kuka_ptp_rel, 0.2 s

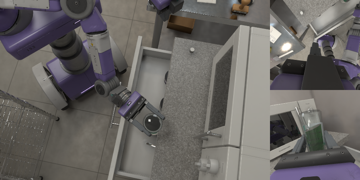R joints -60 108 -55 87 43 -64 -142, 630 95 231, 96 25 16, 27 -95 -13, 60. L joints 10 8 0 113 -23 59 3, 378 295 371, 0 0 -100, 0 -100 0, 0. Torso joints 280. Camera 675 -11 1040, -22 14 -97, 56 83 0

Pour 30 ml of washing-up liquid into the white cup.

R: PTP_REL {A1 -1.27, A2 1.02, A3 -0.99, A4 -0.28, A5 0.89, A6 0.56, A7 -4.01}
R: GRIP(50.0)
